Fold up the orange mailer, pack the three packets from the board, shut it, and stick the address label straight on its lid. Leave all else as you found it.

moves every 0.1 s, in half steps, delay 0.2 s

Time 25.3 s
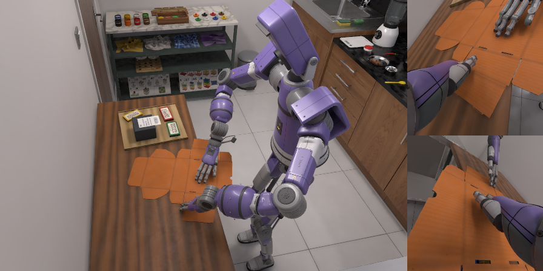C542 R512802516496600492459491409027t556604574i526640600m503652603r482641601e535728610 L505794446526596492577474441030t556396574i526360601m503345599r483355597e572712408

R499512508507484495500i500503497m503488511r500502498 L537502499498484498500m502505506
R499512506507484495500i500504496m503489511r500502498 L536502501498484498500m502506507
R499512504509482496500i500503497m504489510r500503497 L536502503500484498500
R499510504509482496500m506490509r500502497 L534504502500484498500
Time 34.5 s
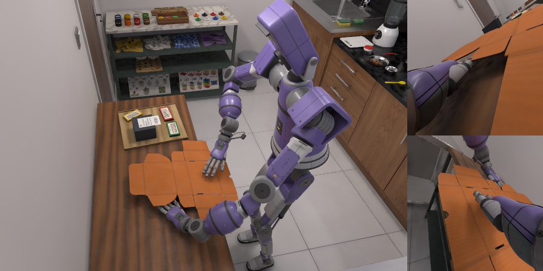C542 R521798520494599490452488413030t556604574i527643597m504655600r482645598e542728617 L470808451470591530565542437028t556396574i526360601m504347602r483355597e556735438

R487524496
R499530504m500500501r500500501
R506534511
R508532514m500498503 Lm500499499
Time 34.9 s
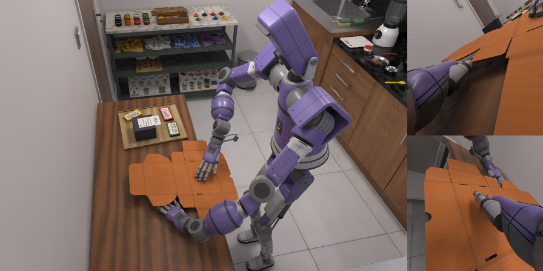C542 R514800517497600495452494413029t556604574i527643597m504654601r482645597e535727611 L470808451470591530566542437029t556396574i526360601m504346602r483355597e556735438

R508526512i500501499m501497504r499500500 Li501497495m500498498
Ri500498502r500499501 Lt500499499i501496495
Rm501494508 Li501496494
Rm501493509r500497504 Lt499499499i500496494
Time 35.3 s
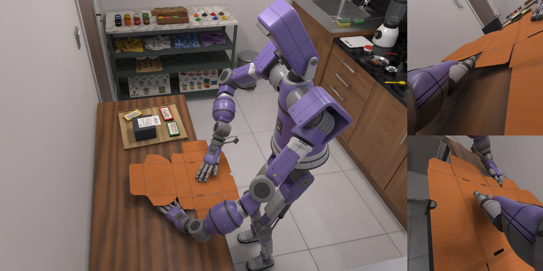C542 R514804518495600492452491413033t556604574i527646594m504659595r482648593e538729612 L470808451470591529566542437029t556397575i526360601m504346601r483355597e556735438

Rm501492510r500496505 L500494500500502500500t500499499i500497494
R505512507i500496505m501491511r500495506 L506476499498514498500i500497494
Ri500495505 L515458497496528497500t500499498i500497494
Ri500495506m501490512r500494507 L519448497497534495500t499499498i500500498
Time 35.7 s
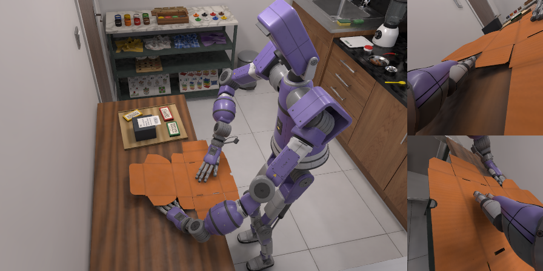C542 R514804518495600492452490413033t556604574i527646593m504659594r482649593e538730612 L470808451470591529565542437030t556396575i527358599m504346601r483355597e556735438

Ri499495505m501489512r500493508 L518450499495536495500t501499498i500501500
Ri499496505m500488513r500492509 L518454501495536495500
Ri499496505m500488513r500491509 L518458501495536495500t504500497i500501500
Ri499496505 L522462502493536495500t502500499i501496495
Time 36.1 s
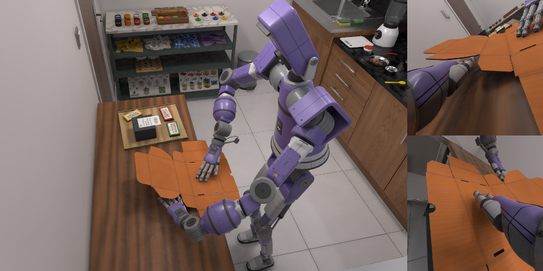C542 R515803518494599491453489413032t556604574i527644595m505658596r483648594e538730612 L474800451478592531553538424029t552396575i526358599m504346601r483355597e555730433

Rm500489512r500493507 L528468503489534496500t500501501i502494492e496474475
Rm500488513 L540474503485530495500i503493491
Ri499497503 L550484507483524495500i503494491
Rm500487513 L563500510483516495500i504495492
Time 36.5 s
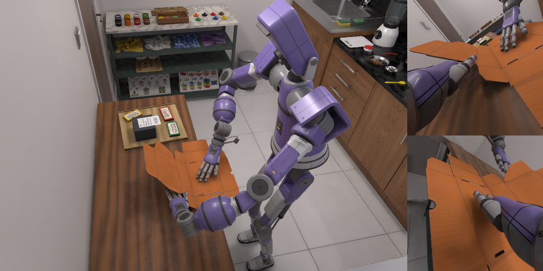C542 R515803518494599491453489413030t556604574i527643597m505655599r483644598e538730612 L479792451490595529531531410028t556396573i524361602m504346601r483355597e552724430

Rm500486514 L575514514486510497500i505496493
L577528514494506499500i506497494
Ri499498502m500486514 L571538513i506498495
L547532509i506501499
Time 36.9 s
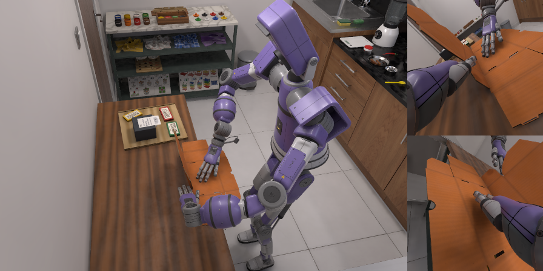C542 R515803518494599490453489413029t556604574i527642598m505655600r483643599e538730612 L492791452497598518521518404030t555396574i524357597m504346601r483355597e563723419

Rm500486514r500496505 L514512503i506501499
Ri499498502m500485515 L474486495i505501498
L447470488i504498494
Rr500496504 L433468488502500500500i502498494
